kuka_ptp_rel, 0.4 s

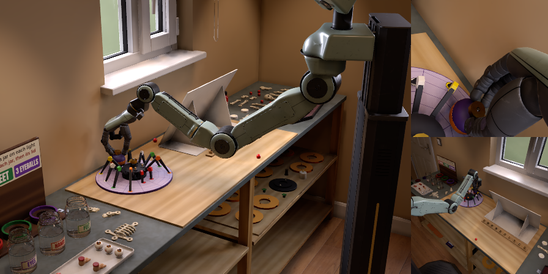R joints 16 46 76 9 -86 -13, 805 -162 95, 0 -1 -100, 100 -2 0, 27, tips 20 33 149, 31 79 149, 8 79 150, -13 48 79. Torso joints 479. Base. Camera 281 1857 979, 9 -92 -37, -100 -10 1

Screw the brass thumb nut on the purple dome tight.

PTP_REL {A1 4.11, A2 7.37, A3 -15.08, A4 17.70, A5 -3.41, A6 -31.73}
GRIP(21.8)
SET_thumb({thumb_x -0.1, thumb_y 5.5, thumb_z -1.0})
SET_index({index_x 0.0, index_y -1.3, index_z -0.5})
SET_middle({middle_x 0.0, middle_y -2.6, middle_z 0.0})
